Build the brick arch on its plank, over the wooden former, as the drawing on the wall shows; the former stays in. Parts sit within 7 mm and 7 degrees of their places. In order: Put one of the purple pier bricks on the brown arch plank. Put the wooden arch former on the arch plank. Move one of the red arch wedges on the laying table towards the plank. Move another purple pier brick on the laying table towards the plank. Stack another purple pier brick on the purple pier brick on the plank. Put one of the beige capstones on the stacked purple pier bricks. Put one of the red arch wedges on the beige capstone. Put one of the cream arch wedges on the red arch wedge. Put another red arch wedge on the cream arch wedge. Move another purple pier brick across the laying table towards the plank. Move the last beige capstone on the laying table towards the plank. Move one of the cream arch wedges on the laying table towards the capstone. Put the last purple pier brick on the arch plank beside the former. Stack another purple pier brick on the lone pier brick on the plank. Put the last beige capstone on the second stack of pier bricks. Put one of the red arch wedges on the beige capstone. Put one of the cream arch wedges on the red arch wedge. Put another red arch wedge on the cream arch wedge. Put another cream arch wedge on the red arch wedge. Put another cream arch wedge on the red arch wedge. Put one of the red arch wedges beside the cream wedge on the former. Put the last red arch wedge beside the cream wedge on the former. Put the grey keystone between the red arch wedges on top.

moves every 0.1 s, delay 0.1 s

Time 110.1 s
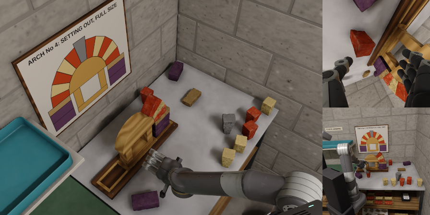C550 R502803426474573564419448526124t500425676i530573678m500573678r470573678e589697339

R519493541491509512500m500501500
R515495537492508511500
R513496533494508509500
R511497529494507508500
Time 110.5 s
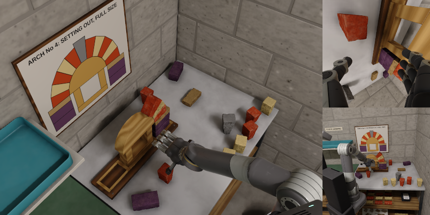C550 R509801443470576558432440543126t500424676i530573678m500574678r470574678e589697342

R510498525495506508500
R509499522496506507500
R508500521496506506500
R508500522496505507500
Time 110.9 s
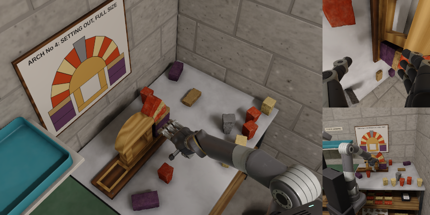C550 R513800454467577555444437554126t500424676i530573678m500574678r470574678e585698345

R508501522496505507500
R508501522497505507500
R507502521497505507500
R509502524496506508500
